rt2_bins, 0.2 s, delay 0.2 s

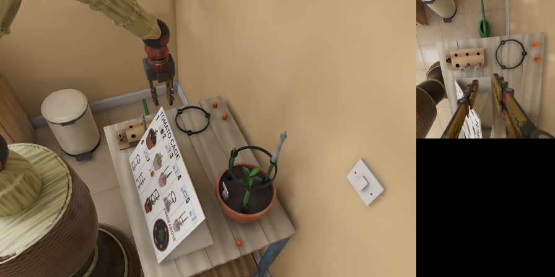R 574 24 937, 1 0 -100, 90 -43 1, 34. Base. Camera 104 -633 1838, 42 39 -82, 72 -70 4

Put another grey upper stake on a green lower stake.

0 112 140 110 128 128 128 189 128 128 128
